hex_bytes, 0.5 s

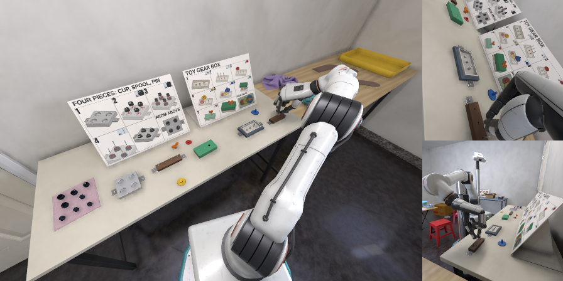R 388 560 709, -2 96 28, -96 -10 27, 0, tips 21 55 177, 23 75 179, 9 62 101, -14 57 89, -31 56 81. Base. Head -15 49. Camera 622, 0 75 66, 100 0 0

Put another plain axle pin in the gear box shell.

84E891757800800800FFF800800800800800800800800800800800800800800800800800800800800
